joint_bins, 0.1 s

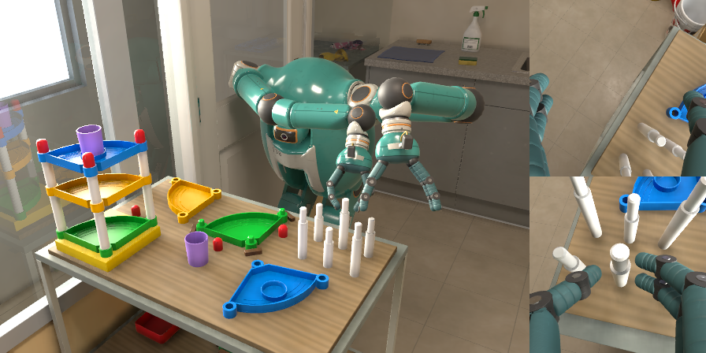R joints 121 -24 -56 46 36 -86 162, 434 370 135, 65 21 -73, 32 -95 1, 33, tips 0 -25 145, 12 25 146, -12 25 146. L joints 77 101 -37 96 -103 85 -37, 538 539 240, 46 33 -82, 57 -82 0, 126, tips 0 75 145, 12 -74 147, -12 -74 147. Torso joints 428. Base. Camera 1423 852 759, -72 -53 -45, -59 81 -2

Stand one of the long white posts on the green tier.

131 127 119 122 137 135 130 46 128 129 128 128 127 128 128 127 128 128 128 128 128 128 128 128 255 128 128 128 128 128 128 128 128 128 128 128 128 128
